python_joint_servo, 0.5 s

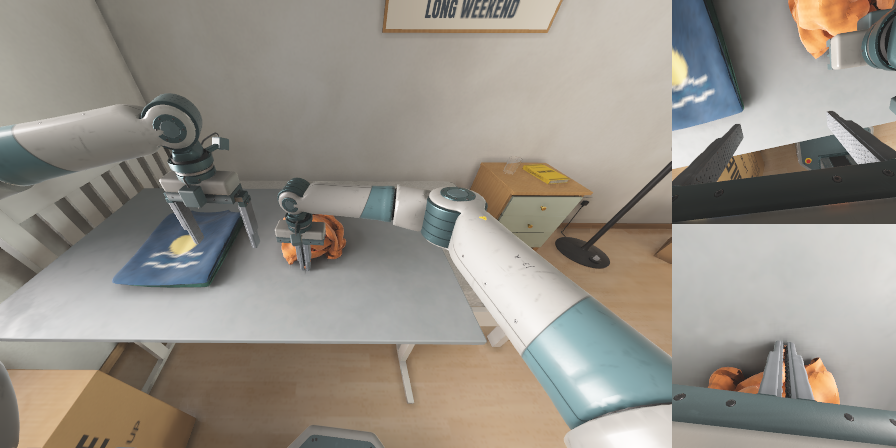R joints 84 -3 -93 77 84 -86 81, 580 147 14, 0 0 -100, 0 100 0, 5. L joints 104 58 -89 122 104 -97 65, 489 300 204, 0 0 -100, 0 -100 0, 128. Torso joints 577. Base. Camera 140 11 571, 76 7 -65, 9 -100 0
right.servo_j([1.459, -0.061, -1.625, 1.350, 1.469, -1.499, 1.418])
right.gripper.move(0.005)
left.servo_j([1.823, 1.017, -1.551, 2.134, 1.808, -1.697, 1.134])
left.gripper.move(0.128)
torso.move(0.577)
base.move(0.000, 0.000, 0.000)

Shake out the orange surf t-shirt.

right.servo_j([1.569, -0.042, -1.535, 1.376, 1.558, -1.605, 1.418])
right.gripper.move(0.003)
left.servo_j([1.823, 1.017, -1.551, 2.135, 1.808, -1.696, 1.135])
